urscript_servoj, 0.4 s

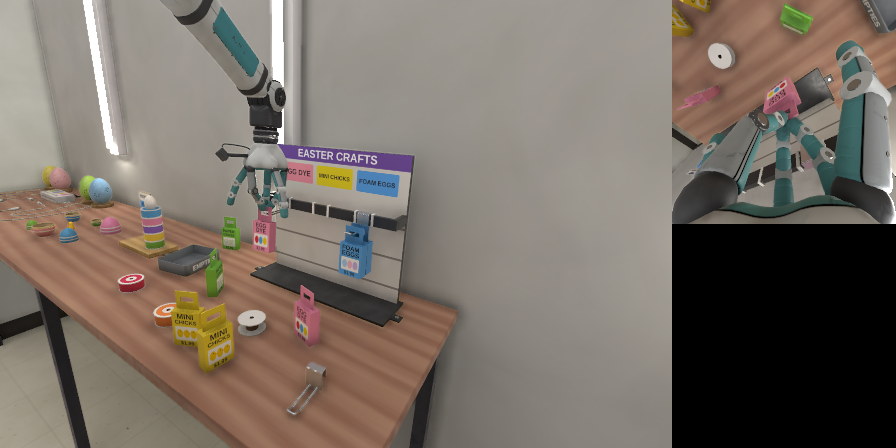R joints -16 44 79 1 60 8, 657 181 228, -5 0 -100, 99 14 -5, 0, tips 0 -6 146, 89 -29 145, 6 6 147, -6 7 147, -88 -29 145. Torso joints 823. Base. Camera 176 -453 422, 73 61 -29, 65 -76 4
servoj([-0.2877, 0.7660, 1.3773, 0.0123, 1.0465, 0.1425])
rq_move(255)
set_thumb([0.000, -0.006, 0.146])
set_index([0.089, -0.029, 0.145])
set_middle([0.006, 0.006, 0.147])
set_ring([-0.006, 0.007, 0.147])
set_little([-0.088, -0.029, 0.145])
set_torso([0.823])
set_base([0.000, 0.000, 0.0000])

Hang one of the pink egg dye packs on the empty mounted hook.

servoj([-0.2850, 0.7880, 1.3446, 0.0092, 1.0439, 0.1417])
set_thumb([-0.001, 0.006, 0.139])
set_middle([-0.005, -0.007, 0.136])
set_ring([0.003, -0.003, 0.139])
set_little([-0.089, -0.029, 0.145])
